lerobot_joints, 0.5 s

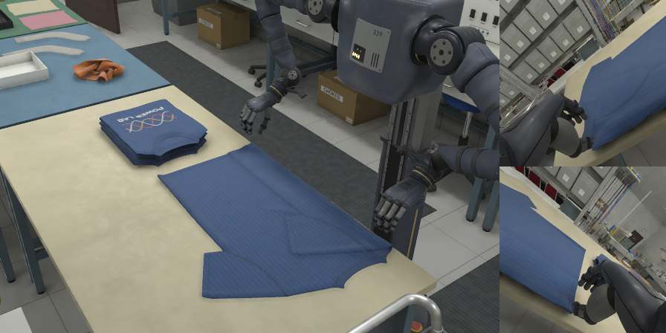R joints 11 90 -104 123 -69 -62 142, 214 -387 877, 28 0 -96, 96 0 28, 30, tips 15 24 124, 21 69 125, 4 70 125, -12 69 121, -28 71 109. L joints 7 65 -100 134 -56 -82 111, 214 223 878, 28 0 -96, -96 -1 -28, 30, tips 15 -24 124, 21 -69 125, 4 -70 125, -13 -70 122, -28 -72 109. Torso joints 824. Base. Camera 1155 974 1783, -47 -70 -54, -83 56 0
{"right_j1.pos": 11.4, "right_j2.pos": 90.0, "right_j3.pos": -103.5, "right_j4.pos": 123.3, "right_j5.pos": -69.5, "right_j6.pos": -61.9, "right_j7.pos": 141.7, "right_grip.pos": 32, "right_thumb_x.pos": 15.1, "right_thumb_y.pos": 24.0, "right_thumb_z.pos": 124.0, "right_index_x.pos": 20.8, "right_index_y.pos": 69.1, "right_index_z.pos": 125.0, "right_middle_x.pos": 4.1, "right_middle_y.pos": 69.6, "right_middle_z.pos": 125.1, "right_ring_x.pos": -12.4, "right_ring_y.pos": 69.4, "right_ring_z.pos": 121.2, "right_little_x.pos": -27.9, "right_little_y.pos": 71.4, "right_little_z.pos": 109.2, "left_j1.pos": 7.1, "left_j2.pos": 65.2, "left_j3.pos": -100.4, "left_j4.pos": 133.7, "left_j5.pos": -56.4, "left_j6.pos": -81.6, "left_j7.pos": 110.8, "left_grip.pos": 31, "left_thumb_x.pos": 15.0, "left_thumb_y.pos": -24.1, "left_thumb_z.pos": 124.2, "left_index_x.pos": 20.7, "left_index_y.pos": -69.0, "left_index_z.pos": 125.4, "left_middle_x.pos": 4.4, "left_middle_y.pos": -69.6, "left_middle_z.pos": 125.1, "left_ring_x.pos": -12.8, "left_ring_y.pos": -70.0, "left_ring_z.pos": 121.8, "left_little_x.pos": -27.9, "left_little_y.pos": -72.0, "left_little_z.pos": 109.2, "t1.pos": 824.1, "forward.pos": 0.0, "left.pos": 0.0, "turn_left.pos": 0.0}

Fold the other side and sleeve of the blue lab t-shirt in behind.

{"right_j1.pos": 12.1, "right_j2.pos": 92.4, "right_j3.pos": -102.5, "right_j4.pos": 125.7, "right_j5.pos": -67.6, "right_j6.pos": -59.2, "right_j7.pos": 140.5, "right_grip.pos": 31, "right_thumb_x.pos": 15.0, "right_thumb_y.pos": 24.1, "right_thumb_z.pos": 124.0, "right_index_x.pos": 20.8, "right_index_y.pos": 69.0, "right_index_z.pos": 125.0, "right_middle_x.pos": 3.9, "right_middle_y.pos": 70.2, "right_middle_z.pos": 125.2, "right_ring_x.pos": -12.3, "right_ring_y.pos": 69.4, "right_ring_z.pos": 121.2, "right_little_x.pos": -27.9, "right_little_y.pos": 71.6, "right_little_z.pos": 109.2, "left_j1.pos": 8.0, "left_j2.pos": 66.6, "left_j3.pos": -99.6, "left_j4.pos": 136.2, "left_j5.pos": -53.9, "left_j6.pos": -80.8, "left_j7.pos": 109.2, "left_grip.pos": 32, "left_thumb_x.pos": 15.0, "left_thumb_y.pos": -24.3, "left_thumb_z.pos": 124.2, "left_index_x.pos": 20.7, "left_index_y.pos": -69.0, "left_index_z.pos": 125.4, "left_middle_x.pos": 4.7, "left_middle_y.pos": -70.3, "left_middle_z.pos": 125.0, "left_ring_x.pos": -12.8, "left_ring_y.pos": -70.1, "left_ring_z.pos": 121.8, "left_little_x.pos": -28.2, "left_little_y.pos": -71.7, "left_little_z.pos": 109.3, "t1.pos": 824.1, "forward.pos": 0.0, "left.pos": 0.0, "turn_left.pos": 0.0}
